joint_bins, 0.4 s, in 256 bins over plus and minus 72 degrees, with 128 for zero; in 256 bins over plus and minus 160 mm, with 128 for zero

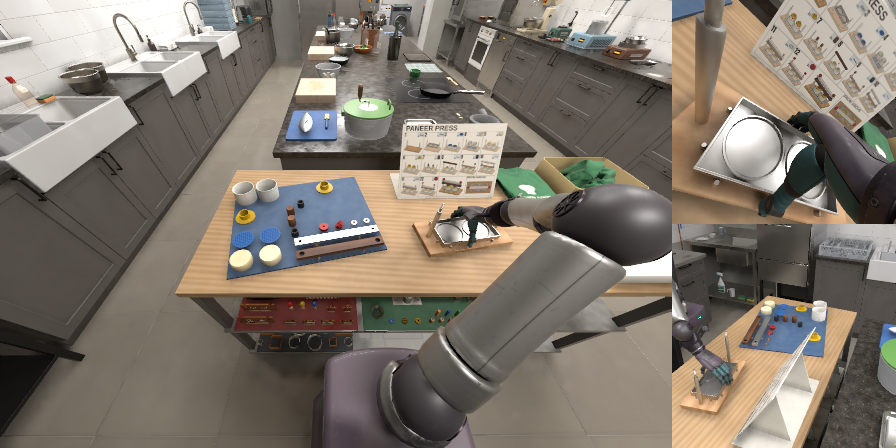R joints 52 41 16 88 33 29 -71, 552 -307 888, 0 0 -100, 100 5 0, 96, tips 15 -21 118, 21 114 119, 4 115 121, -12 115 117, -28 110 98. Torso joints 626. Base. Head 0 48. Camera 21 152 1511, 67 0 -74, 0 -100 0

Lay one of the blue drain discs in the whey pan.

127 123 126 127 126 133 132 255 128 128 128 128 128 128 128 128 128 128 128 128 128 128 128 128 128 128 128 128 128
